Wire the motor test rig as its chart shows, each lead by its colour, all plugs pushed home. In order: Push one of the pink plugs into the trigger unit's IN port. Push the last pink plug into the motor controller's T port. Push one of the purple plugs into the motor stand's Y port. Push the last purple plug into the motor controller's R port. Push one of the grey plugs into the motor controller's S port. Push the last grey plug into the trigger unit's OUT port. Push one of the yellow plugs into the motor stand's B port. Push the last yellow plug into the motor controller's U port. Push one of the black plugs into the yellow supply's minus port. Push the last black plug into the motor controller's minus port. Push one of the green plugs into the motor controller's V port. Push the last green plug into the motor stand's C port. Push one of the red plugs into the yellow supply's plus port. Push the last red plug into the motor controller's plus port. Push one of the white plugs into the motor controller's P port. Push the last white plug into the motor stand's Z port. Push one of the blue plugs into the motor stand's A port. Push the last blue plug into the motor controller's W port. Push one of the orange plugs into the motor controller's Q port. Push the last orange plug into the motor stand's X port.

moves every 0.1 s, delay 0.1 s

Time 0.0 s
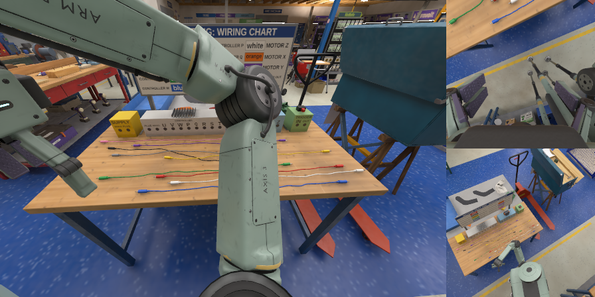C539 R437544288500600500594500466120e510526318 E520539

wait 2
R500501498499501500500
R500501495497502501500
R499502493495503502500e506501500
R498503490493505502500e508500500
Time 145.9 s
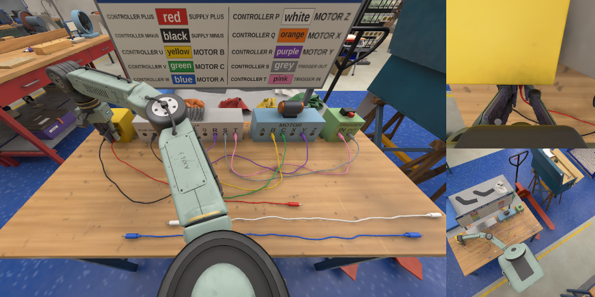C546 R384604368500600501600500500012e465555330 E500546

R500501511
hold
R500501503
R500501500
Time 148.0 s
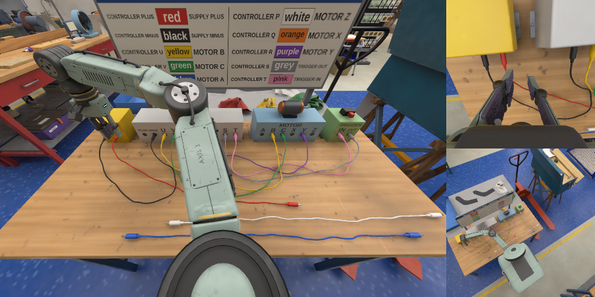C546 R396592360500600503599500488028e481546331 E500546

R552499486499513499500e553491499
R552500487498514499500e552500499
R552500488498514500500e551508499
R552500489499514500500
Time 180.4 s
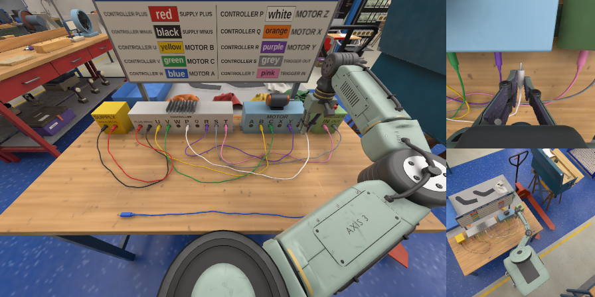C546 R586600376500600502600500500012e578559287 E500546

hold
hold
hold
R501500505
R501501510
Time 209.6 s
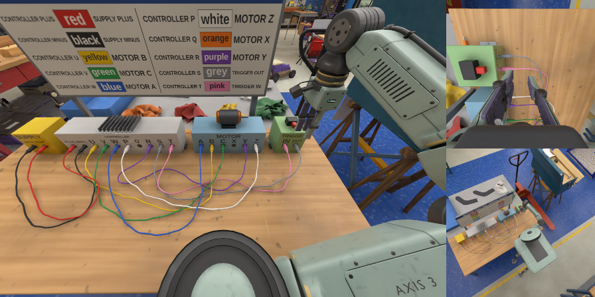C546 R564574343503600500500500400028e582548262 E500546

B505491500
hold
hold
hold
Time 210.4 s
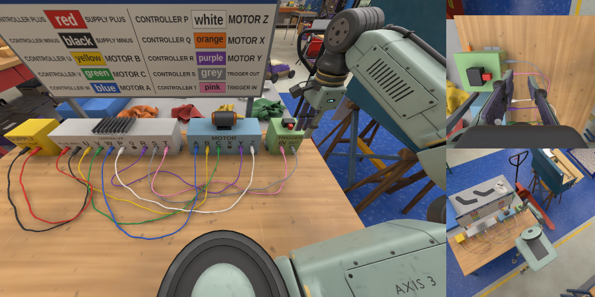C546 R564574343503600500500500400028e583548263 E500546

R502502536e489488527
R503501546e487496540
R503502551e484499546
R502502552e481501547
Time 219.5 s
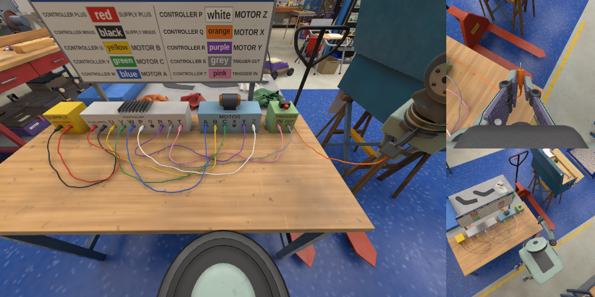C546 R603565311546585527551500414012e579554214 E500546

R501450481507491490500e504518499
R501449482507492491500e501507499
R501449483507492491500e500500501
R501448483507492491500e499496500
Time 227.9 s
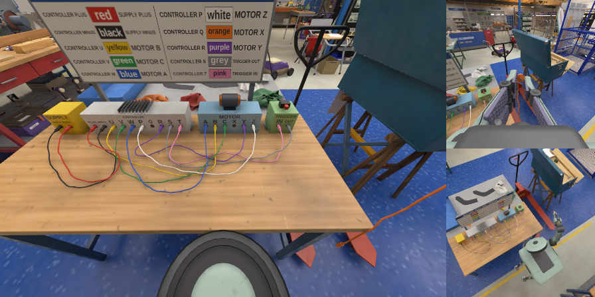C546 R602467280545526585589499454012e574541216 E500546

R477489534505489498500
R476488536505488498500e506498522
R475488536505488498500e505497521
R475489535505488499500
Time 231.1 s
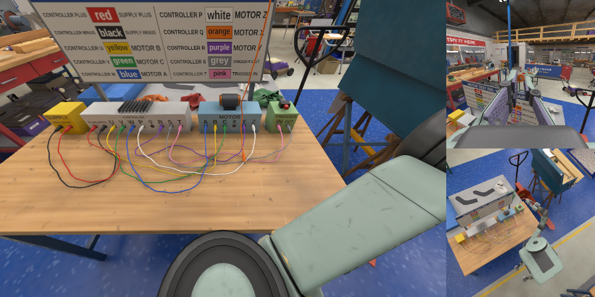C546 R538436344462490592592500539012e570532279 E500546

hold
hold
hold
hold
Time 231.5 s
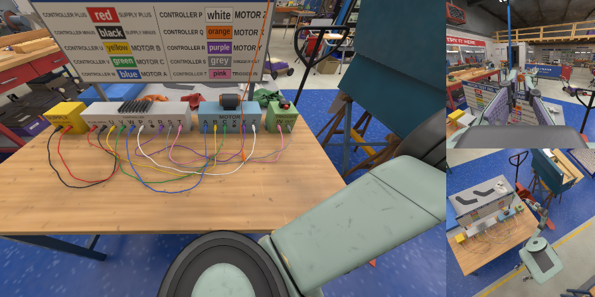C546 R538436344462490592592500539012e570532279 E500546

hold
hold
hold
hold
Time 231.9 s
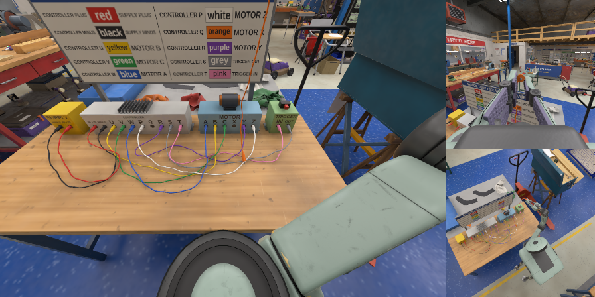C546 R538436344462490592592500539012e570532279 E500546

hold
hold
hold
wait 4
R506497492502501500500
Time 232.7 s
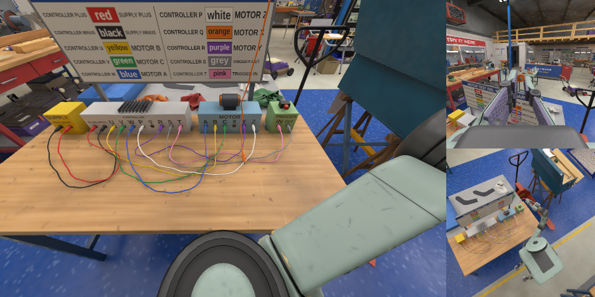C546 R538436344462490592592500539012e570532279 E500546

R513494484503501501500
R518491478503501502500e505501487
R519491477504502502500e506501485
R520491475504502501500
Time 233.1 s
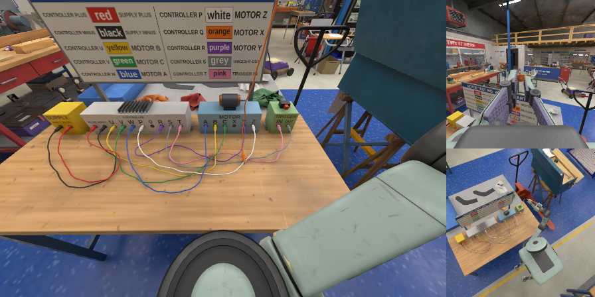C546 R543433338463486592593500537012e571532276 E500546

R521493475504502501500
R521495476504502501500
R522496477504502501500
R523496476503501502500
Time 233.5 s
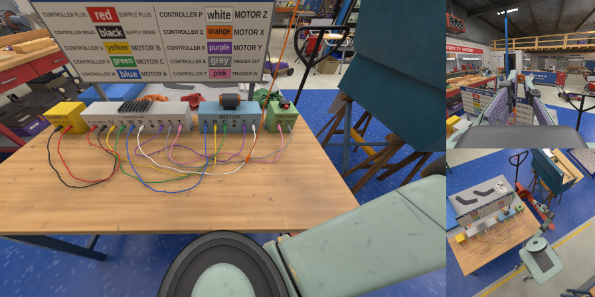C546 R552430327466480592594499534012e574533271 E500546

R523497476503501502500
R523499477503502501500
R523500477503502501500
R524500477503501501500e505505485
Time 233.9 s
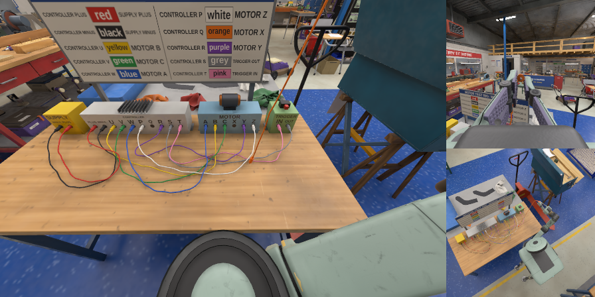C546 R562429317469475592595500532012e576535266 E500546

R524500478503501501500
R523500477503501501500
R522501478502501501500
R519501481502501501500
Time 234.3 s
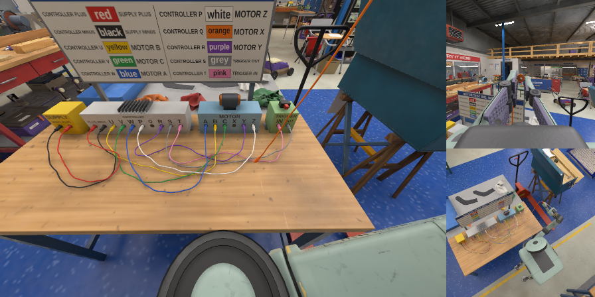C546 R573429306470470591595500531012e578536260 E500546

R514501487501501500500
R499506496498501499500
R484512504495500498500
R471520511492498498500
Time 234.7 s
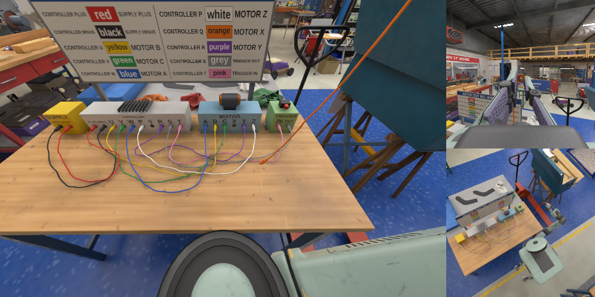C546 R578430301472470591596499530012e579537257 E500546

R462526514489497497500
R459528514488497496500e502504502
R458529514487497495500e501502502
R459529514487497495500e500500504
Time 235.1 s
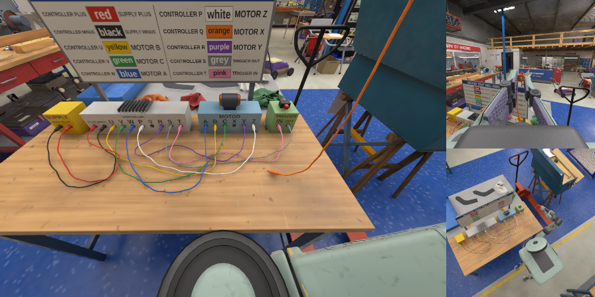C546 R562441306468485594595500532012e580540259 E500546

R456529515487496495500e498498506
R458528514488497495500
R457529514488497495500
R458529514488497495500
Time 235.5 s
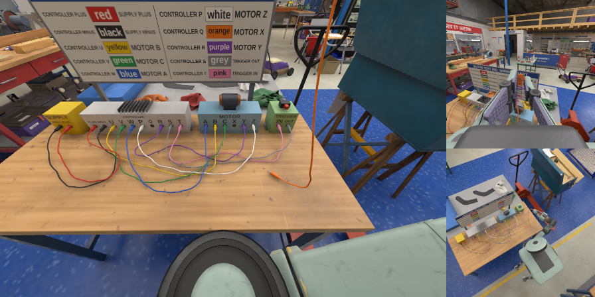C546 R544454313464505593593500536012e580540261 E500546

R458529514487497495500
R458528514487497495500e494491508
R458529513488497495500e493489508
R458530513488497494500e492490511
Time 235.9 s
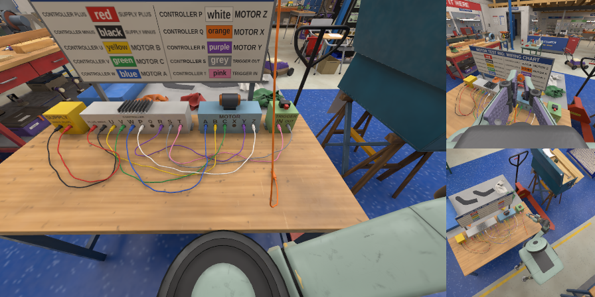C546 R525467319461524589592500540012e578537266 E500546

R459530512488496494500e491489512
R459531511487496494500e490488512
R460531510487497494500
R460532509488497494500
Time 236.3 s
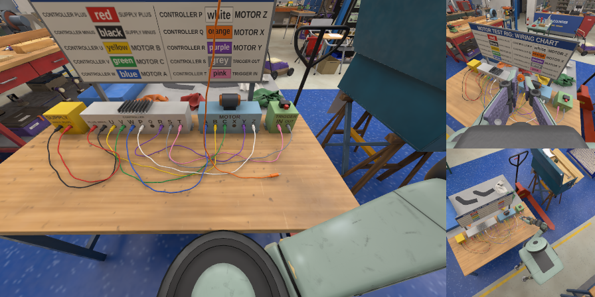C546 R506481325460544580590500544012e574533271 E500546

R460533509487497494500
R460534507487497493500e484486514
R460535506486497492500e483485513
R461536505486496492500e481485515
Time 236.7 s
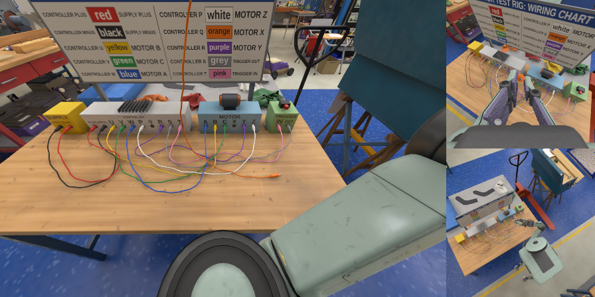C546 R488495328463563568588500548012e567527277 E500546

R463536504486496492500e480488520
R464537502487496492500e476494532
R464537501486496492500e472500541
R464539500486497491500e468502543
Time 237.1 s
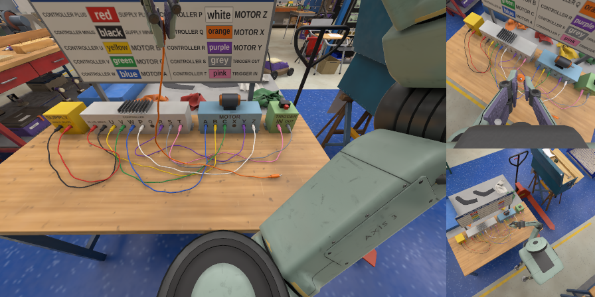C546 R472511330469580551585499553012e558522287 E500546

R465539498486497491500e467502538
R466540496486496491500e467503533
R467541496485496490500e466503530
R469541495485496490500e466503527
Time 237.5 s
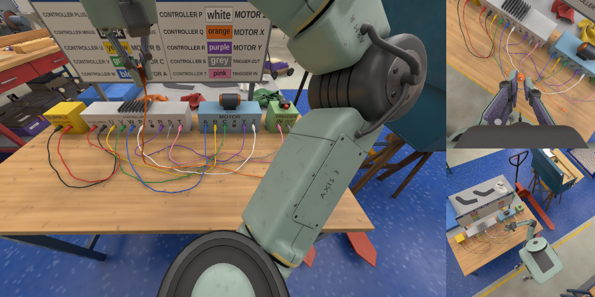C546 R456529330479593531582500557012e544523304 E500546

R470541493486496490500e463510531
R471541491486496489500e460517533
R473541491486496489500
R474542489486497489500
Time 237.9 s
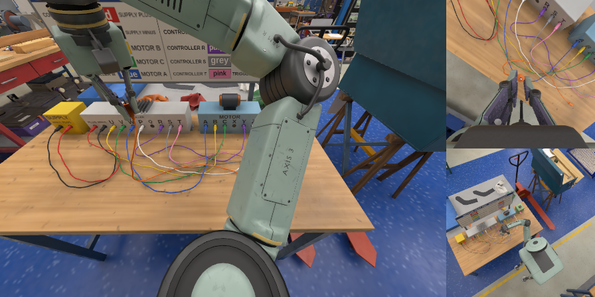C546 R443547327494599508578500562012e527527317 E500546

R475540489487497489500
R475540489487496489500
R475541489487496489500
R475542488487496489500e458520514
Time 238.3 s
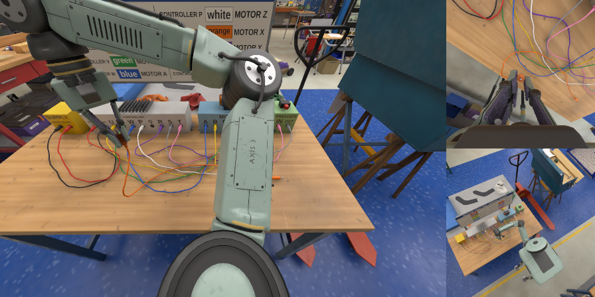C546 R431566322512598487575499566012e510533326 E500546

R475541488487497489500e457523512
R475540488488497488500e455527510
R476540489488496488500e454527506
R475541489488496488500e453522500
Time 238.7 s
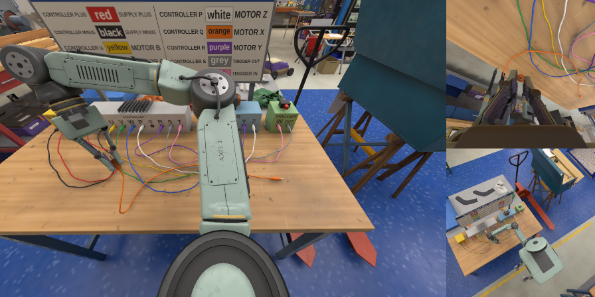C546 R420584317531590469571500570012e490544332 E500546

R476539489489497488500e455514494
R479536491491497491500e460511492
R483533494494498494500e468512493
R488527497497499496500e479511495
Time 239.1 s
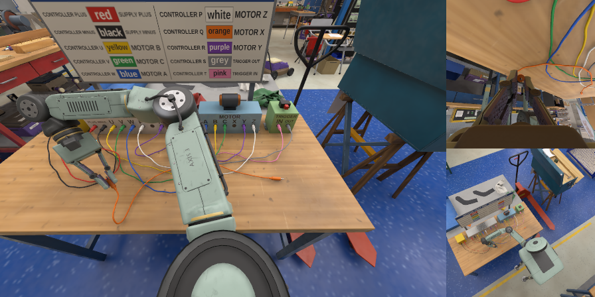C546 R410602312549576457567500574012e470552330 E500546

R493521498e489509498
R496515499500500501500
R497511500
R498506501
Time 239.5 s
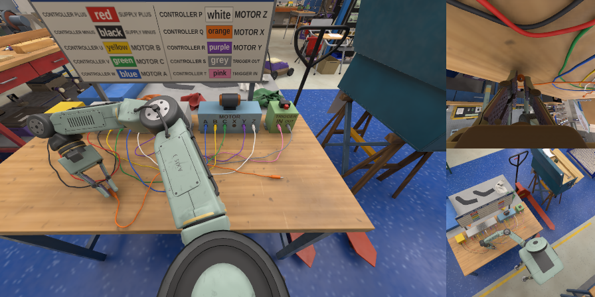C546 R406612311552573455566500575012e463556329 E500546

hold
hold
R499503500501500500510
hold
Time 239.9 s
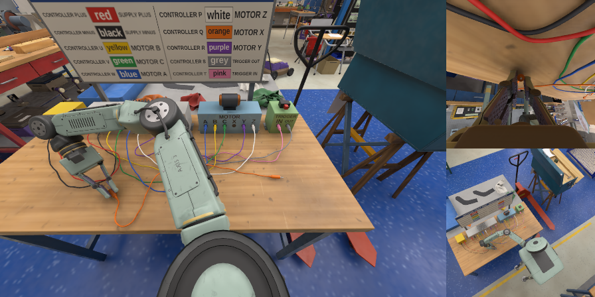C546 R405612311552572454566500575012e462557329 E500546

hold
hold
hold
R500501501502500502500
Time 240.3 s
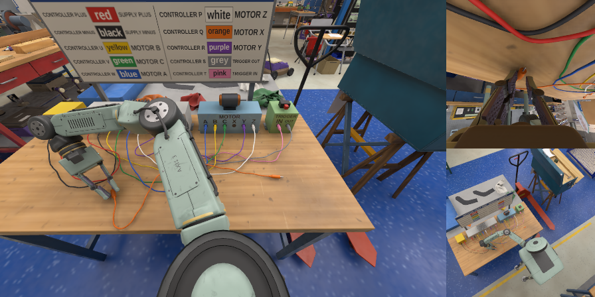C546 R405612311552572455566500575021e462557329 E500546

R499498501504500505500
R499494501508501509500
R500490500510501512500
R501489500512500514500e527472500
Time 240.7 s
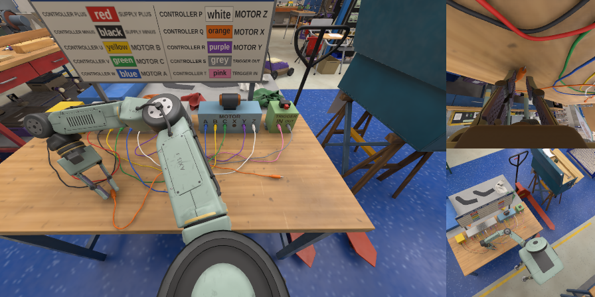C546 R405611311546579459566500575022e466554329 E500546

R502491500512500514503
R503492499512500513500e528484502
R503493498512500513504e529498507
R503494498512500514500e529505508
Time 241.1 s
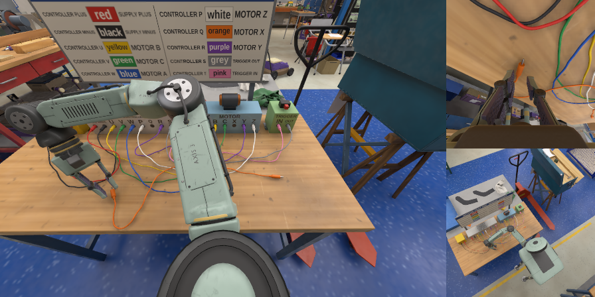C546 R406607311529593475566499575025e478544330 E500546

R503494498511500514500e528506507
R502494498510500513500e524508506
R502495499510500511500e520510506
R502496499508500509500e515507504
